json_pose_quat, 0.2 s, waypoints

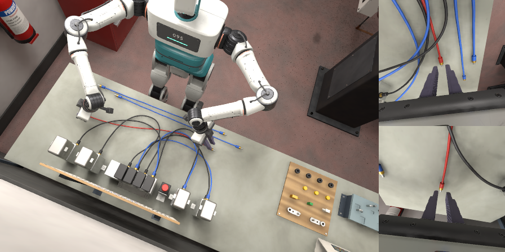R 562 -322 57, 4 -50 -87, 100 9 0, 21. L 462 334 56, 7 49 -87, -99 15 0, 21. Base. Camera 826 212 1241, -33 -1 -94, -37 92 12
{"right": {"position": [0.562, -0.322, 0.057], "rotation": [0.190, 0.653, 0.712, -0.174], "gripper": 0.021}, "left": {"position": [0.462, 0.334, 0.056], "rotation": [0.195, -0.629, 0.733, 0.168], "gripper": 0.021}, "base": [0.000, 0.000, 0.000]}

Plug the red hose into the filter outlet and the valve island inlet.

{"right": {"position": [0.558, -0.325, 0.024]}, "left": {"position": [0.461, 0.339, 0.022], "rotation": [0.196, -0.640, 0.724, 0.170]}, "base": [0.001, 0.000, 0.000]}
